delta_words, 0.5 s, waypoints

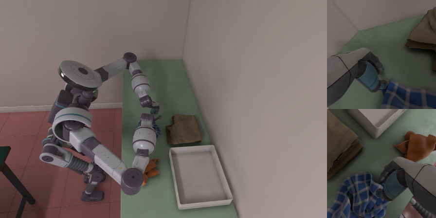R -40 1300 1066, -19 76 62, 24 65 -72, 31, tips 22 33 153, 30 84 154, 6 84 154. L 0 1337 1344, -1 100 -1, -46 -2 -89, 33, tips 21 -31 153, 30 -85 154, 6 -85 154. Base. Camera 1371, 4 69 73, 100 -6 0

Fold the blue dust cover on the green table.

R left 3 down 8 away 12 tipaway 0 open 1t500500500i500500500m500499500 L left 4 down 8 near 3 close 1t500500500i500500500m500500500
